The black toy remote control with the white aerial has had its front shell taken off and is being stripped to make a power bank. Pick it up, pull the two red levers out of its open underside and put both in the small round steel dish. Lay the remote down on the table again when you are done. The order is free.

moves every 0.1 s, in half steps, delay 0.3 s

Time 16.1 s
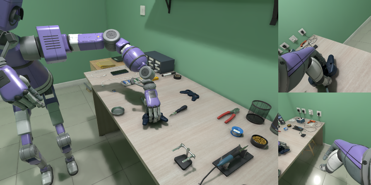C528 R422568360525586543557523421008t515531624i515563625m506544575r490540566e324544347 L516625413502600492474508596045t515487625i521431626m504423626r487424622e462547485

Lt501468491i499516495m500513496
L500494500
L500486502
L500476502i501513496r501506499
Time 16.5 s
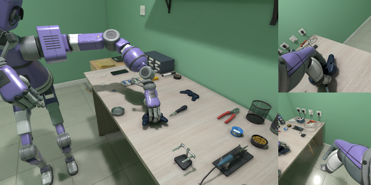C528 R422568360525586543557523421008t515531624i515563625m506544575r490540566e324544347 L516625413502600492474508596039t516483624i521434625m504424625r487424622e462547485

L500468500
L500472498
L500480498
L500490500t498469491m501514496
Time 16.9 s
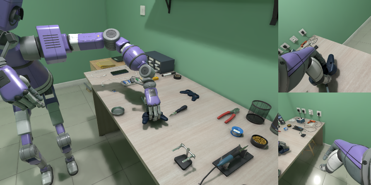C528 R422568360525586543557523421008t515531624i515563625m506544575r490540566e324544347 L515622413502600492474508596038t517482624i520435624m504424625r487425621e462546487

hold
hold
hold
L496492501502494502500
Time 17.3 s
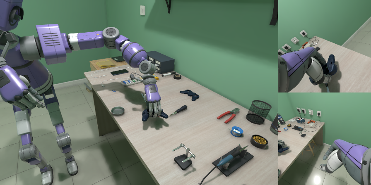C528 R422568360525586543557523421008t515531624i515563625m506544575r490540566e324544347 L515617413502600492474508596037t517482624i521435624m504424625r487425621e461544488

L492484503503488508500
L485470504504480515500
L479458505507472521500t497469492i500511497e492478517
L473446506509464525500e489470519
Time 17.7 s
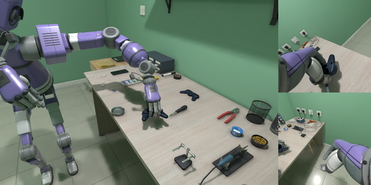C528 R422568360525586543557523421008t515531624i515563625m506544575r490540566e324544347 L515616413500600493470507595037t517482624i521436624m504424625r487425621e461543489

L468444510508458529500e488460516
L466442510510456532500
L466448512510456534500
L468458512510456534500
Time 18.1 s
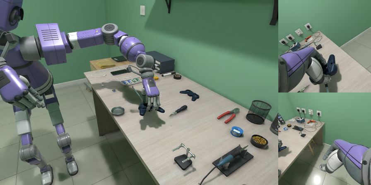C528 R422568360525586543557523421008t515531624i515563625m506544575r490540566e324544347 L509607415485599496449496586037t516482624i521436624m505424625r487425622e459536492

L468462512510456534500
L468468512510456532500
L466472512510456532500e487458492
R501500506505500497500 L466474512510456532500
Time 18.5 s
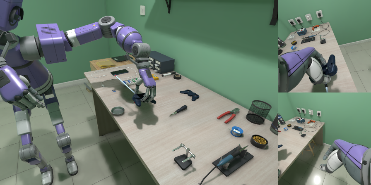C528 R422568360525586543557523421008t515531624i515563625m506544575r490540566e324544347 L502597417465594494429478567037t515483625i521436624m505424625r487425622e457529493

R502500514513500492500 L466474512510456532500
R506500529522498487500 L464474513510456534500
R509500540531496480500 L466476513510458532500
R513502550540496475500 L466474513510458532500
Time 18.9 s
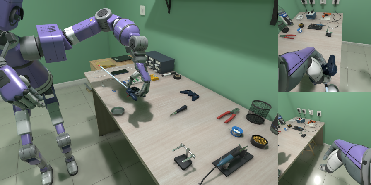C528 R422568361526586545557523421008t515531624i515563625m506544575r490540566e324544347 L494590419447584485419456538037t515483625i521436624m505424625r487425622e454520493

R514502558546496472500 L464474513510456532500
R515504565551496469500 L464474513510456532500e486488516
R516504563551496469500 L466476513508458531500e493504525
R517504565551496469500 L466476515508458531500e492508531
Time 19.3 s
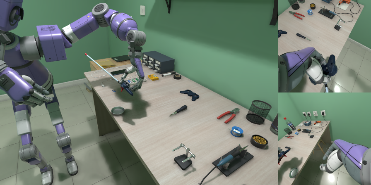C528 R424567370536569563563532429008t515531624i515563625m506544575r490540566e321553346 L486584422435571471425434508037t515483625i521436624m505424625r487425622e450515493

R517504567551496469500 L462474515510456534500e491510533
R517504565548496470500 L462474515510458534500e491512533
R519504565546496472500 L462474515510456534500e489512535
R518502559536496477500 L464476515510456532500e487514537
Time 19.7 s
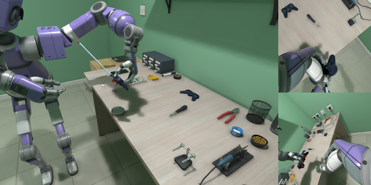C528 R429567385545530584574540446008t515531624i515563625m506544575r490540566e319571347 L478578424433557452445419480037t515483625i521436624m505424625r487425622e448514499

R517498553526498483500 L462476513510458532500e487518539
R518496549517498490500 L460474513510458532500e485516538
R518496543509498495500 L462474513510458532500e483516538
R517496535 L464476513508462529500e481512534
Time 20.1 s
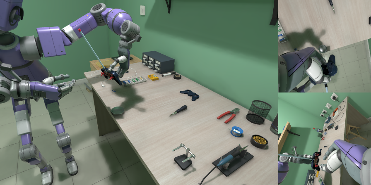C528 R432566399545492589583540461008t515531624i515563625m506544575r490540566e321588355 L470572427440545434477411461037t515483625i521436624m505424625r487425622e445516507

R513496526 L470480510507470523500t499468490i500509497r501506499e482508528
R508496517 L479486507506478517500e487508520
R506498513 L485492504502486512500e492506513
L494496501501494506500e495502507
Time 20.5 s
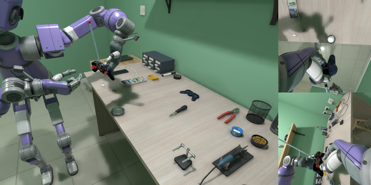C528 R436564408543482588586539466008t515531624i515563625m506544575r490540566e326593359 L462566429454537419511412453037t515483625i521436624m505424625r487425622e441519515

hold
hold
hold
R503498506500502498500
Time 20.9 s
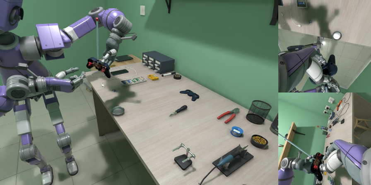C528 R438564411543482588586539466008t515531624i515563625m506544575r490540566e328592360 L458564430461535415525415453037t515482624i521436624m505424625r487424622e439520518

R506496513 L500500500
R511496522498500498500
R514494530496500497500
R515492536499502496500
